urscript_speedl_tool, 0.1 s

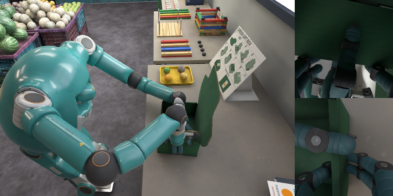R 99 744 579, 9 98 18, -10 19 -98, 4, tips 0 -12 144, 12 10 144, -12 9 144. L 96 690 573, -11 13 -98, 99 12 -10, 75, tips 0 45 146, 12 -47 146, -12 -46 147. Base. Camera 790, -2 63 78, 100 4 0

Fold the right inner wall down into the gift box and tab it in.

speedl(in_tool([0.000, 0.000, 0.000, 0.00, 0.00, 0.00]), a=5) # right
rq_move(254) # right
set_thumb([0.000, -0.040, 0.040]) # right
set_index([0.000, 0.050, 0.030]) # right
set_middle([0.000, 0.040, 0.030]) # right
speedl(in_tool([0.011, 0.001, 0.001, 0.00, 0.00, 0.00]), a=5) # left
rq_move(88) # left
set_thumb([0.000, 0.000, 0.000]) # left
set_index([0.000, 0.002, 0.010]) # left
set_middle([0.000, 0.000, 0.000]) # left
set_base([0.000, 0.000, 0.00])
